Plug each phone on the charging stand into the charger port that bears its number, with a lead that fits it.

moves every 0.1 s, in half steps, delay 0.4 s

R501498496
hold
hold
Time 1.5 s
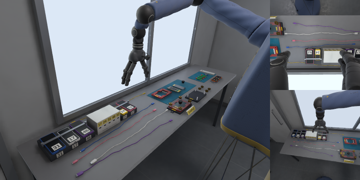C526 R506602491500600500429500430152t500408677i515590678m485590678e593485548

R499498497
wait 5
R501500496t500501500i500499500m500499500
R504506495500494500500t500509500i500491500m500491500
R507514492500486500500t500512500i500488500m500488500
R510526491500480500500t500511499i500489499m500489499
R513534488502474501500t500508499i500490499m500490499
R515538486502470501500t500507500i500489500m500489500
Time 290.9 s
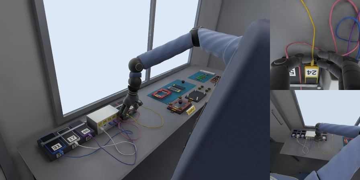C526 R495670489487599507434497425012t500482658i515517660m485516660e596542522

R523472483497500490500
R524462481494500487500e488470498
R518464485494500487500e490472499
R512472491497500490500
R508486494498500493500
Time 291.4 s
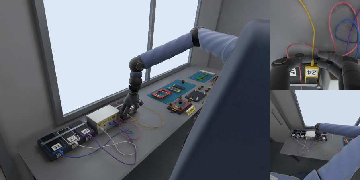C526 R497667487489599506434497425012t500482659i515517660m485516660e597541522

hold
hold
hold
R506484506t500496500i500504500m500504500
R512472519
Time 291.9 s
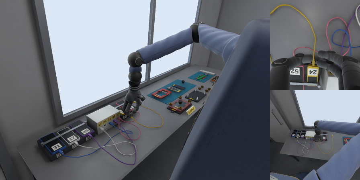C526 R501662485496600503434500425012t500482659i515517660m485516660e595536522

R525466536
R538470556500498500500
R547480572e574492501
R551492577500498500500e573496498
R552496580e573502496
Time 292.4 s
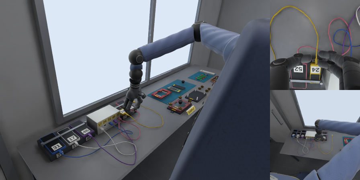C526 R504657490496600503434500425019t500478659i515520660m485520660e601534522

R552498582503496499500e565506495
R538494584e548504496
R524496589500498500500e531502496
R504498592500498500500
R483496591
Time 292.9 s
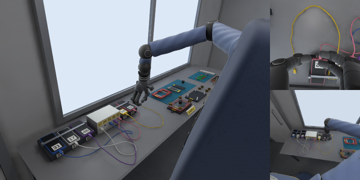C526 R518655512496600503436499423020t500478659i515520660m485520660e621533521

R466496585503498499500
R457500580
R459512568502498501500e441508505
R466528554e450510504
R477546536504498501500
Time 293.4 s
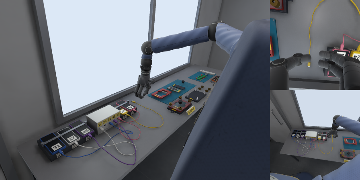C526 R517655538496600502438499422020t500478659i515520660m485520660e620533521

R486558523
R492550510
R497534501
R499514496
hold
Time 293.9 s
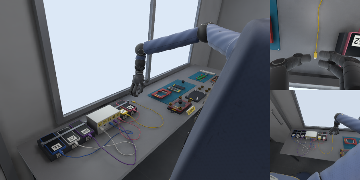C526 R509665553496600502439499421020t500478659i515520660m485520660e608537522

hold
hold
R492510497500502500500
R485526499
R483534500500504500500
